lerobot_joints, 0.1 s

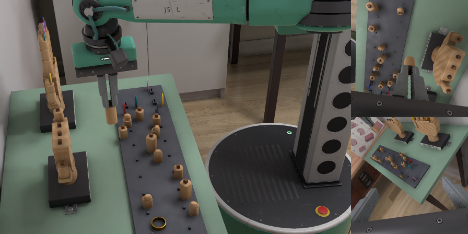R joints 89 44 -74 134 -104 50 -125, 457 8 261, 31 77 -55, 75 -56 -36, 110. L joints -40 118 38 90 111 -86 -66, 570 515 208, -1 0 -100, 99 14 -1, 6. Torso joints 549. Base. Camera 515 1314 787, -7 -78 -62, -100 9 0
{"right_j1.pos": 89.1, "right_j2.pos": 44.3, "right_j3.pos": -74.1, "right_j4.pos": 133.6, "right_j5.pos": -104.4, "right_j6.pos": 49.7, "right_j7.pos": -125.4, "right_grip.pos": 100, "left_j1.pos": -39.6, "left_j2.pos": 117.6, "left_j3.pos": 38.0, "left_j4.pos": 89.5, "left_j5.pos": 110.9, "left_j6.pos": -85.7, "left_j7.pos": -65.6, "left_grip.pos": 5, "t1.pos": 548.5, "forward.pos": 0.0, "left.pos": 0.0, "turn_left.pos": 0.0}

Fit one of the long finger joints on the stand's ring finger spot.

{"right_j1.pos": 89.2, "right_j2.pos": 44.3, "right_j3.pos": -74.0, "right_j4.pos": 133.6, "right_j5.pos": -104.2, "right_j6.pos": 49.7, "right_j7.pos": -125.4, "right_grip.pos": 100, "left_j1.pos": -44.2, "left_j2.pos": 124.6, "left_j3.pos": 40.6, "left_j4.pos": 80.5, "left_j5.pos": 115.1, "left_j6.pos": -85.4, "left_j7.pos": -70.1, "left_grip.pos": 0, "t1.pos": 548.0, "forward.pos": 0.0, "left.pos": 0.0, "turn_left.pos": 0.0}
